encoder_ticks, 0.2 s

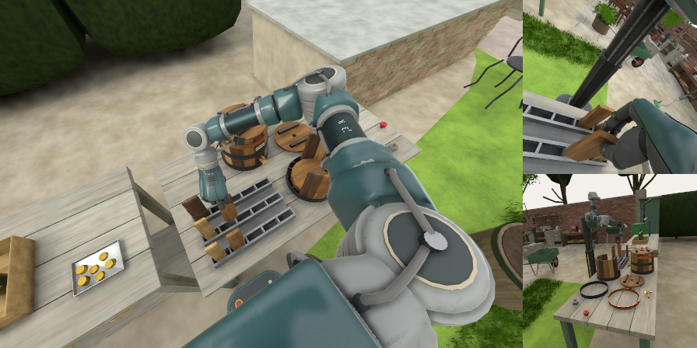R joints 82 34 -107 95 117 -79 -109, 397 -67 266, 0 -1 -100, -96 29 0, 8, tips 14 33 124, 25 55 126, 6 57 125, -10 41 58, -22 41 53. Torso joints 897. Base. Head -31 58. Camera 114 -37 834, 45 -28 -85, -52 -85 0
2977,2435,831,3132,3384,1148,803,8,14,33,124,25,55,126,6,57,125,-10,41,58,-22,41,53,897,0,0,2048,1691,2705

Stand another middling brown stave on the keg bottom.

2973,2542,833,3162,3404,1242,912,0,18,58,115,21,43,121,6,46,120,-10,41,58,-21,41,52,899,0,0,2048,1691,2705
